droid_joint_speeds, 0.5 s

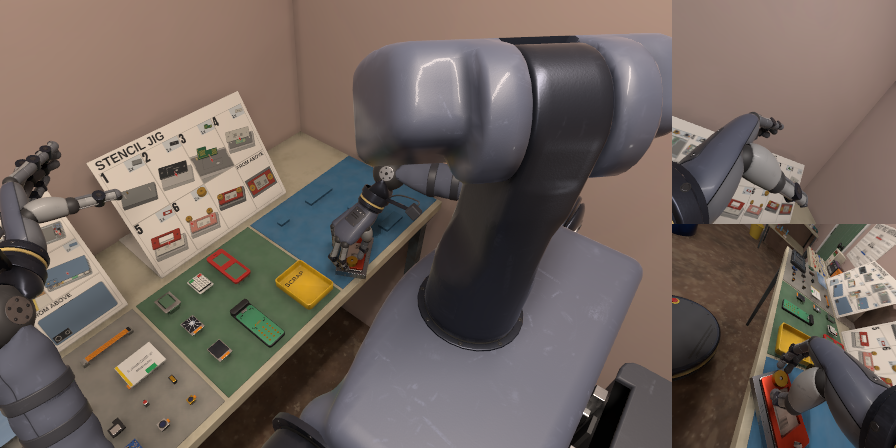R joints 2 61 -16 103 92 -65 -64, 404 -318 45, 0 0 -100, 26 97 0, 32, tips 15 23 124, 24 71 125, 7 71 125, -10 40 66, -21 39 59. L joints 32 13 -4 113 60 -52 51, 587 75 441, 18 -98 -9, -95 -15 -29, 96, tips 15 12 123, 21 -106 124, 4 -106 125, -13 -107 122, -28 -104 102. Torso joints 796. Base. Camera -1 225 824, 46 -55 -70, -77 -64 0

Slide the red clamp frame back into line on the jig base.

[-0.50, 0.11, 0.24, 0.39, -0.71, 0.64, 1.40, 0.65, 0.000, 0.000, 0.000, 0.000, 0.000, 0.000, 0.000, 0.000, 0.000, 0.000, 0.000, 0.000, 0.000, 0.000, 0.000, 0.00, 0.00, 0.00, 0.00, 0.00, 0.00, 0.00, 0.00, 0.000, 0.000, 0.000, 0.000, 0.000, 0.000, 0.000, 0.000, 0.000, 0.000, 0.000, 0.000, 0.000, 0.000, 0.000, 0.000, 0.000, 0.000, 0.000]
